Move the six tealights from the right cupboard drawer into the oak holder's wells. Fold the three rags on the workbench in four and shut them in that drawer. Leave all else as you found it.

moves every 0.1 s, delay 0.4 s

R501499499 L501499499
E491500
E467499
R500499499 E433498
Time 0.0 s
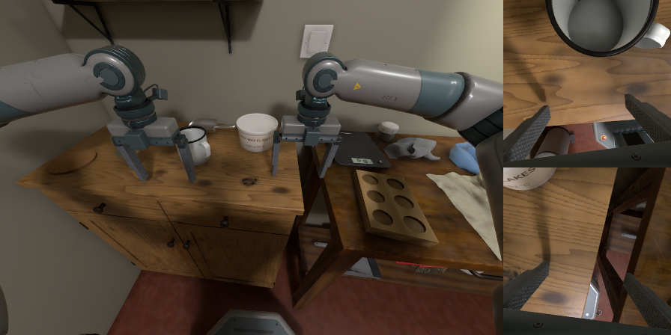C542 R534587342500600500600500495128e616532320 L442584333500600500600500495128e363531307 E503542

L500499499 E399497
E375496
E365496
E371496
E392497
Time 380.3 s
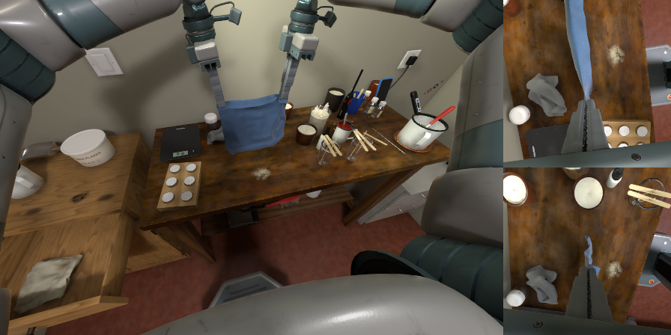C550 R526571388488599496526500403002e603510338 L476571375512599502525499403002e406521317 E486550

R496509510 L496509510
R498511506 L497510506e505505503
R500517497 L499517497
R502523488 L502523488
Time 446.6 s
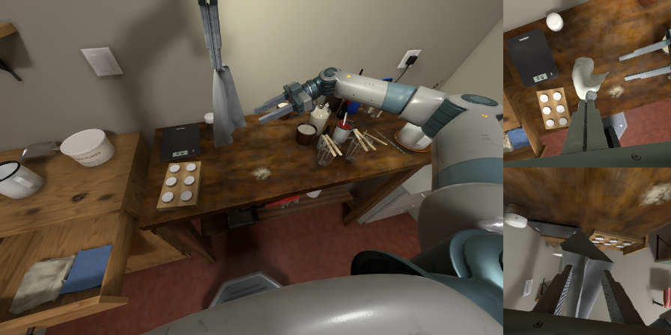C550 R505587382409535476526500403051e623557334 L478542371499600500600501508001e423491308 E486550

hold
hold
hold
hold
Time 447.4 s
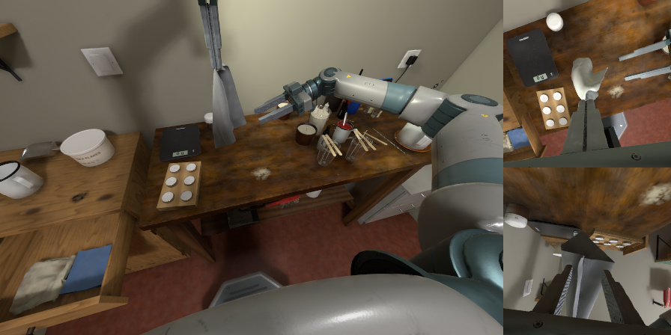C550 R505587382409535476526500403051e623557334 L478542371499600500600501508001e423491308 E486550

hold
hold
hold
hold
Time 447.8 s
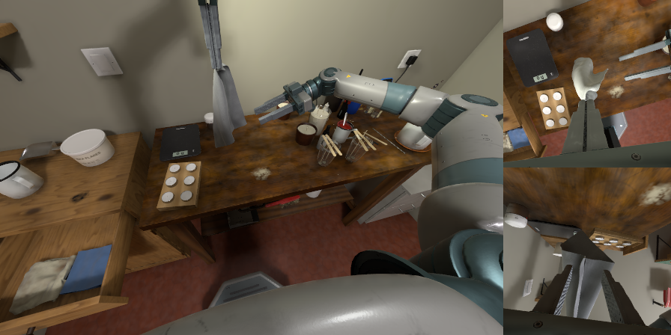C550 R505587382409535476526500403051e623557334 L478542371499600500600501508001e423491308 E486550

hold
hold
hold
hold
hold
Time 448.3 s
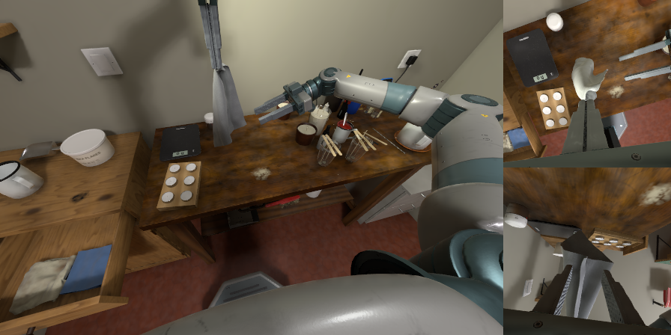C550 R505587382409535476526500403051e623557334 L478542371499600500600501508001e423491308 E486550

hold
hold
hold
hold
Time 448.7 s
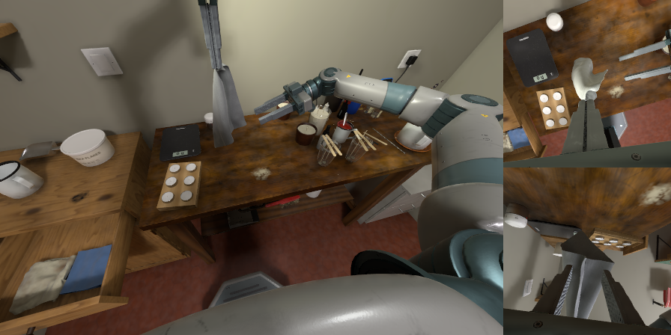C550 R505587382409535476526500403051e623557334 L478542371499600500600501508001e423491308 E486550

hold
hold
hold
hold
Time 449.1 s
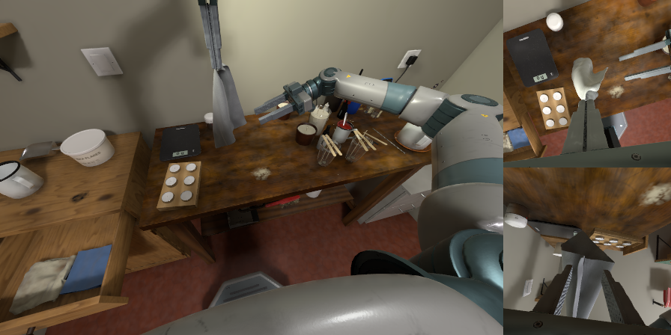C550 R505587382409535476526500403051e623557334 L478542371499600500600501508001e423491308 E486550

hold
hold
hold
hold
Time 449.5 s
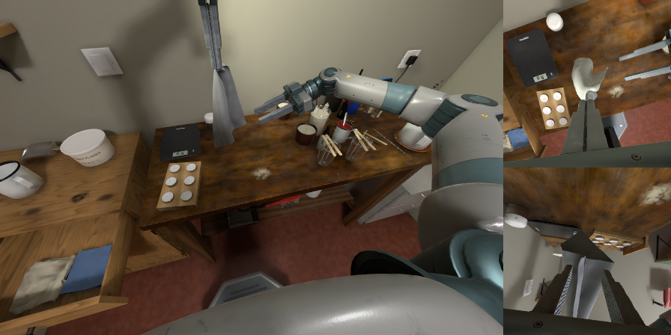C550 R505587382409535476526500403051e623557334 L478542371499600500600501508001e423491308 E486550

hold
R491502497
R482506496
R475509495
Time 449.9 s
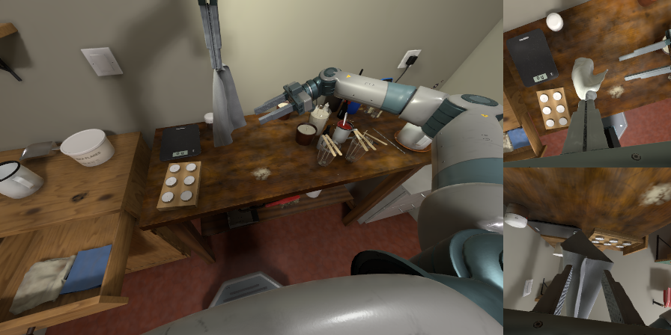C550 R505587382409535476526500403051e623557334 L478542371499600500600501508001e423491308 E486550

R473509494500500500494
R474508494
R475508493500500500495
R476508493
R477508493
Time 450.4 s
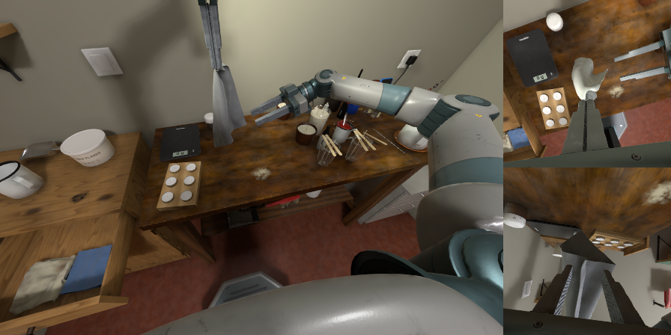C550 R501588381410535476526500403051e620558336 L478542371499600500600501508001e423491308 E486550

R483505495
hold
hold
R499499498500501500461
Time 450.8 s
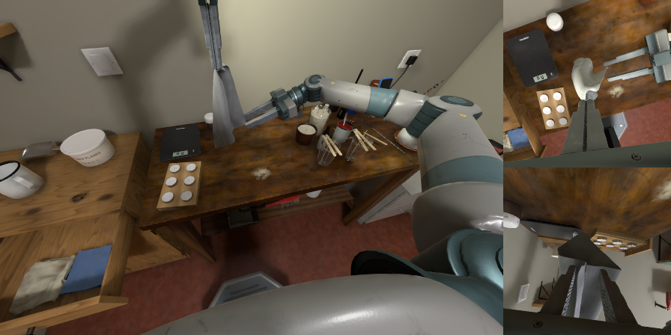C550 R492592380410535475526500403040e616560339 L478542371499600500600501508001e423491308 E486550

hold
hold
hold
hold
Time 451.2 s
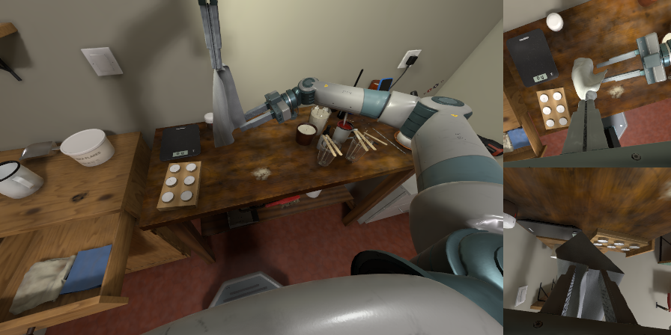C550 R488593379410535476526500403040e614561340 L478542371499600500600501508001e423491308 E486550

hold
hold
hold
hold
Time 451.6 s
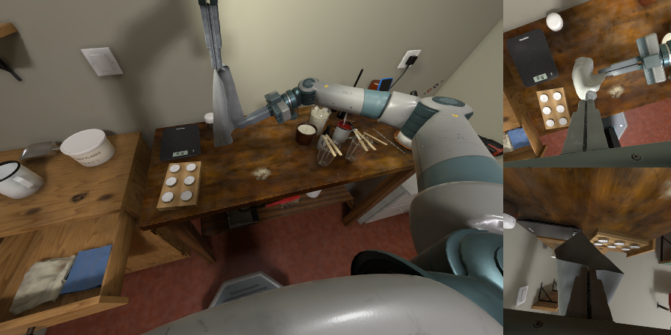C550 R488593379409535476525500403002e614561340 L478542371499600500600501508001e423491308 E486550

hold
hold
R508496502502500495500e499487502 L496502501501507499500
R517493506503500489500e502474501 L492505503501514499500
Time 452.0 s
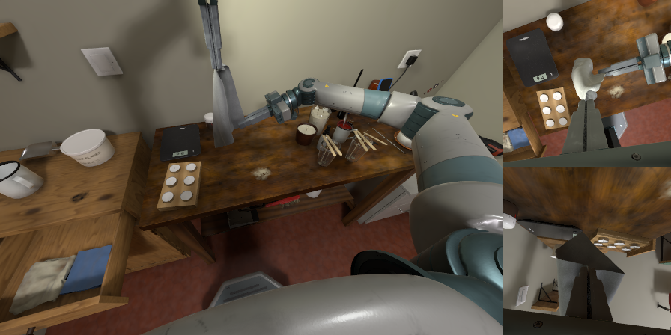C550 R488593379409535476525500403002e614561340 L478542371499600500600501508001e423491308 E486550

R523490510504500485500e501465502 L490507505501519499500
R524490510505500483500 L490509505501521499500
R524488511505500483500 L491509505501521499500
R523488511505500482500 L492510505501521499500
R522487511504500482500 L493511505501521499500
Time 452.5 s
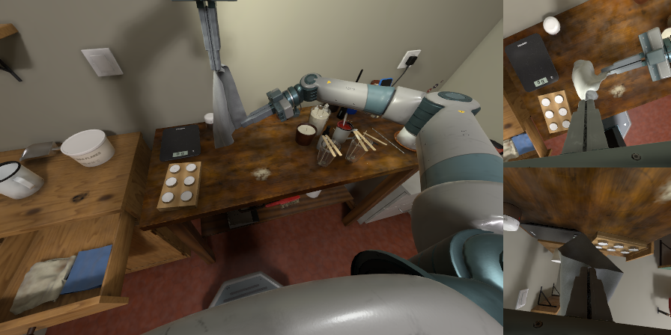C550 R492592380412541477525500403002e615558340 L476543372500600500600500498001e421492308 E486550

R521486510504500482500 L493512505501522499500
R521485510504500483500 L493513505501522499500e495512506
R521485510505500483500 L494513505502522499500
R520484510505500483500 L495513505502521499500
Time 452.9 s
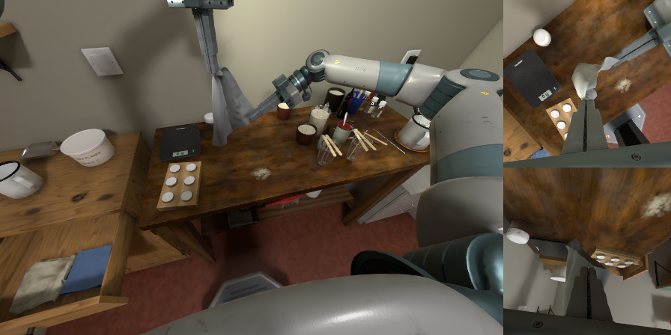C550 R500589384422559480525500403002e616546340 L474546374501600501596499474001e418496310 E486550

R519484509505500483500 L496513505502521499500
R518484509504500483500 L497514506501521500500
R517484510504500483500 L498515506501522500500
R516483510504500482500 L498516507501522499500
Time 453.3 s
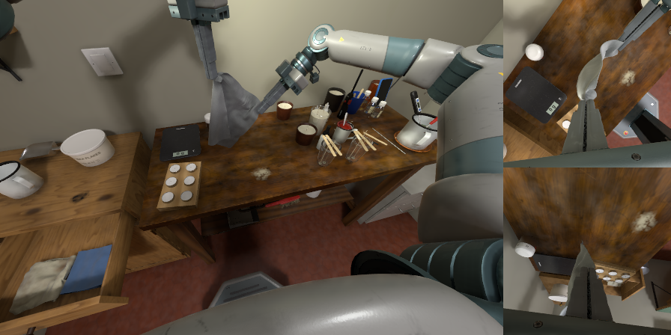C550 R507584388435574483525500403002e613536340 L472551377503600502587499450001e416500311 E486550

R516482509505500482500e477469503 L499517506501522499500
R515481508505500483500 L499516506501521499500
R514480508505500483500 L500516506502521499500e502514507
R514480508505500483500 L501517507502522499500e503514507
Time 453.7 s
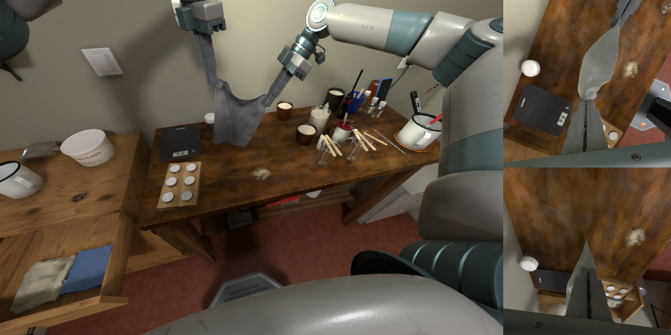C550 R514579392450586487525500403002e609527341 L471556379504600502571499430001e414504313 E486550

R513480508505500483500 L502518507502522499500
R512480508505500483500 L503519508501522499500
R510481508504500483500 L504518507501520499500
R506485505503500488500 L503512505501514500500
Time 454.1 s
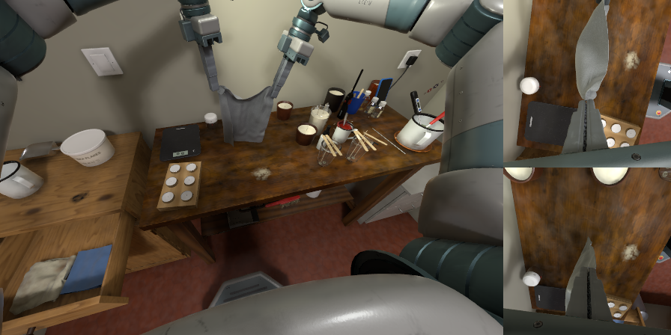C550 R519573395468594492525500403002e603516341 L471562382506600502552499414001e414509315 E486550

hold
R501496499
hold
hold
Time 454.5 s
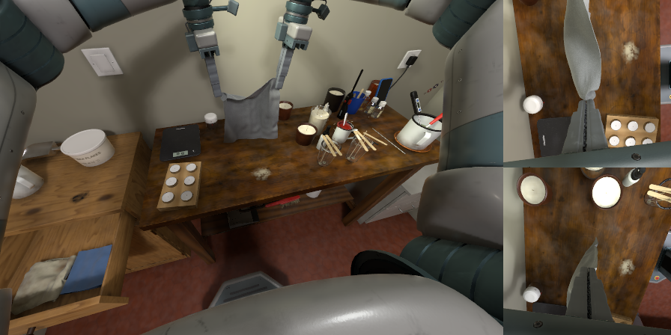C550 R523567399487599497525500403002e595508341 L473569385507600502529500404001e414514318 E486550

hold
hold
hold
R498500498 L498500499
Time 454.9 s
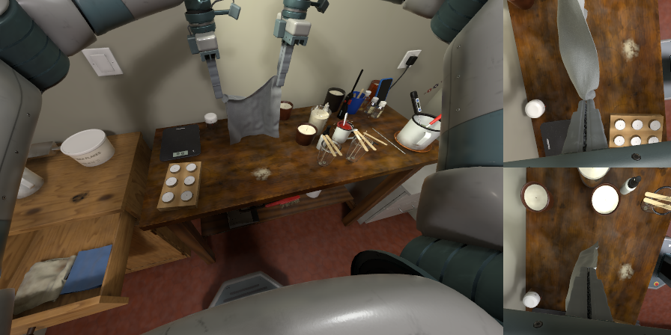C550 R524566399490600498525500403002e592506342 L473569386507600502525500403001e415516318 E486550

hold
hold
hold
L499499498500501499500
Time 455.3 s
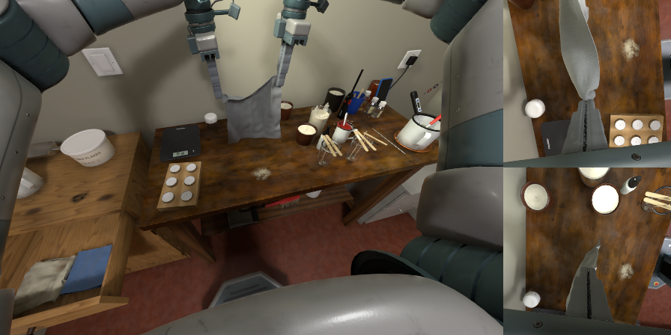C550 R524566399490600498525500403002e592506341 L473570386507600502525500403001e415515318 E486550

hold
hold
L499499498500500500500
hold
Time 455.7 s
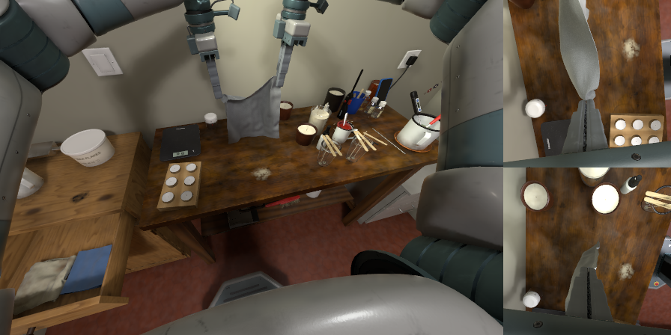C550 R524566399490600498525500403002e592506342 L473570386507600502525500403001e415516318 E486550

hold
hold
hold
hold
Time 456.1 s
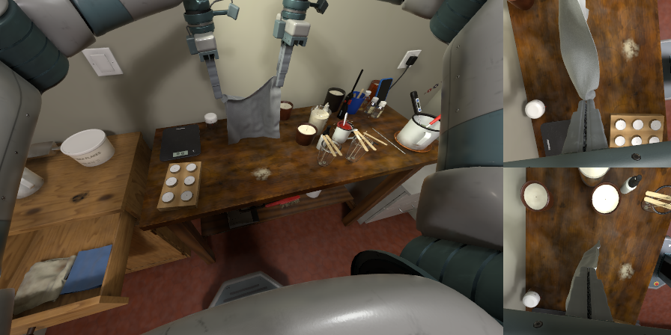C550 R524566399490600498525500403002e592506342 L473570386508600502525500403001e415516318 E486550

hold
hold
hold
hold
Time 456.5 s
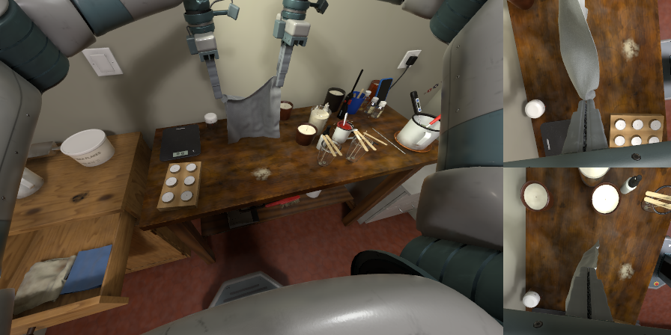C550 R524566399490600498525500403002e592506342 L473570386507600502525500403001e415516318 E486550

hold
hold
hold
hold
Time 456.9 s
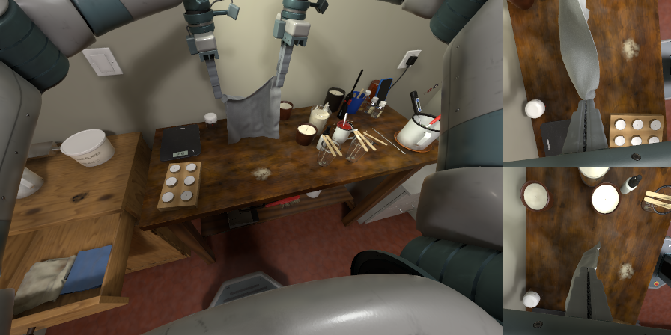C550 R524566399490600498525500403002e592506342 L473570386507600502525500403001e415516318 E486550

hold
hold
hold
R504498486 L503498486
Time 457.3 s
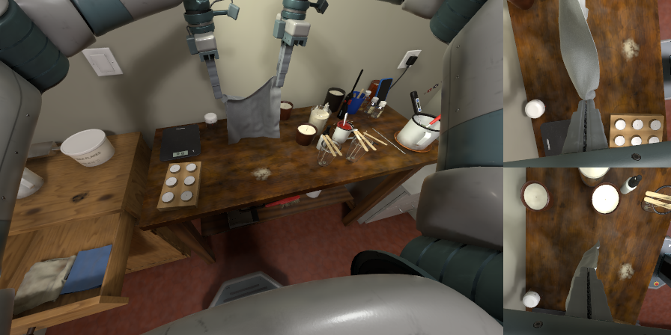C550 R524566399490600498525500403002e592506342 L473570386507600502525500403001e415516318 E486550

R508497474 L506497474
R512496464 L508495464e484493493
R513496461 L509494460e484491492
R513496461 L509495460e486491492
R513497462 L509497461
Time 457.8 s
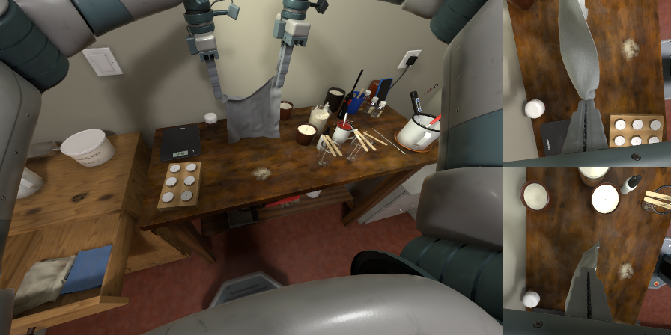C550 R524566398490600498525500403002e592506341 L473570385507600502525500403001e414516318 E486550

R513497463e523498486 L509497462
R513498463e523498485 L509496462
R513497463e521498485 L509496461
R512498462 L510498461
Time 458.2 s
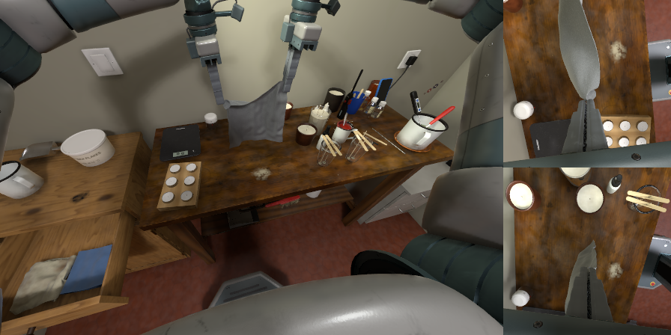C550 R528565387490600498525501403002e602505336 L476568373507600503525501403001e408512315 E486550

R512498462 L510499462
R512499463 L510499463
R512499463 L510499463
R512499463 L510499462e498492496
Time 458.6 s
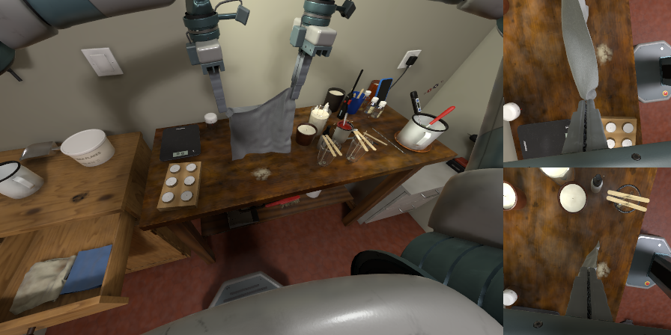C550 R533565375490600498525501403002e611504330 L479568361507600503525501403001e404510312 E486550

R511499464 L509500463e498492496
R510500466 L508501465e499493496
R508503471 L507503470
R506505477 L505504477
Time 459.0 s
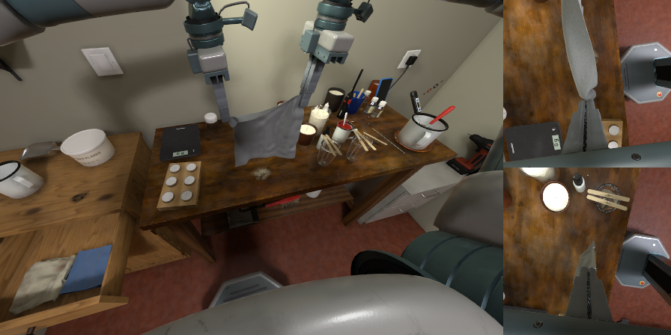C550 R537565363490600498525501403002e619505325 L483567349507600503525501403001e401508311 E486550

R503504485 L503504485
R501502492e502499498
hold
hold
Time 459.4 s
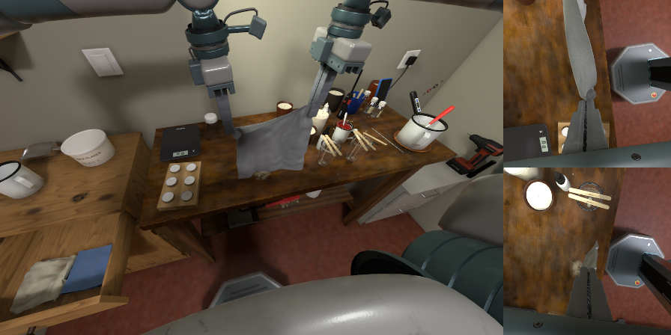C550 R541565352490600498525501403002e625507321 L486568337507600503525501403001e401505309 E486550

hold
hold
hold
hold
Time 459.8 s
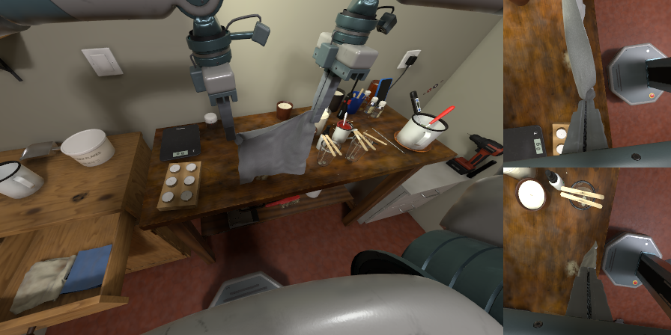C550 R542567348490600498525500403002e627507319 L487569334507600502525500403001e400505309 E486550

R500498499 L500499499
hold
hold
hold
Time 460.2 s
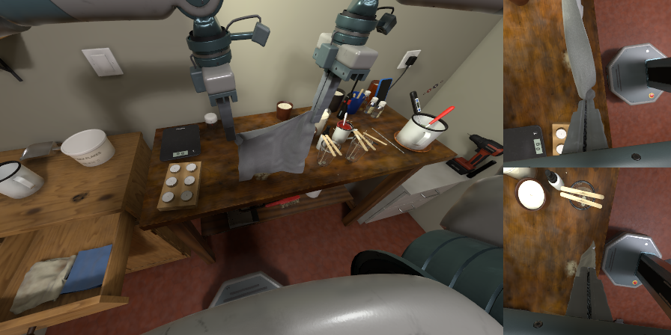C550 R542567348490600498525500403002e627507319 L487569334507600502525500403001e400505309 E486550

hold
hold
hold
hold
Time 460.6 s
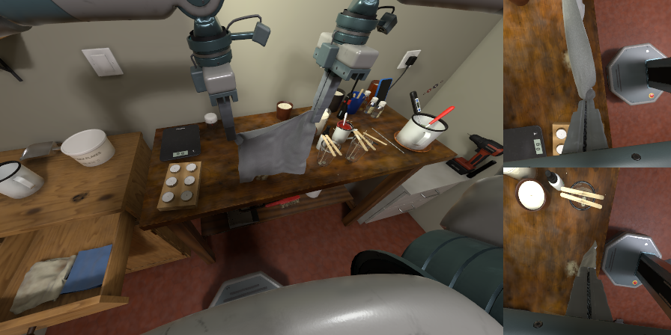C550 R542566348490600498525500403002e627507319 L487569334507600502525500403001e401505309 E486550

hold
hold
hold
hold
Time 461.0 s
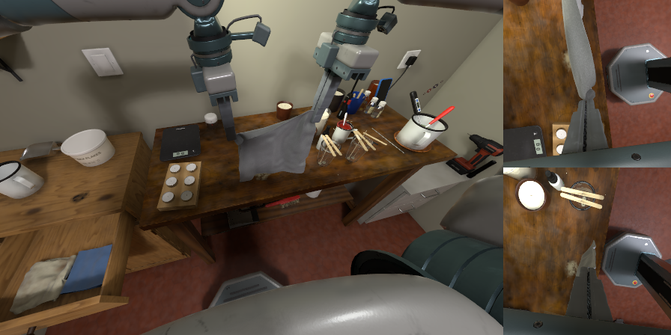C550 R542566348490600498525500403002e627507319 L487569334507600502525500403001e401505309 E486550

hold
hold
hold
hold
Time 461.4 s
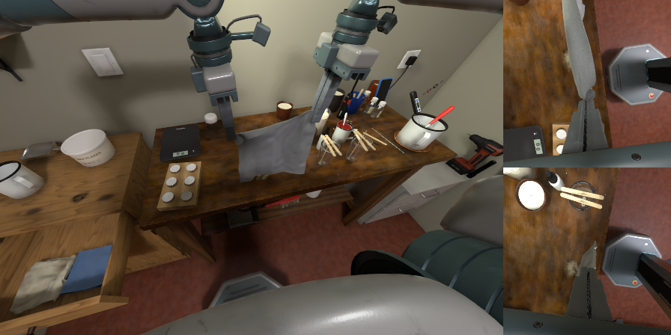C550 R542566348490600498525500403002e627507319 L487569334507600502525500403001e401505309 E486550

hold
hold
hold
hold
hold
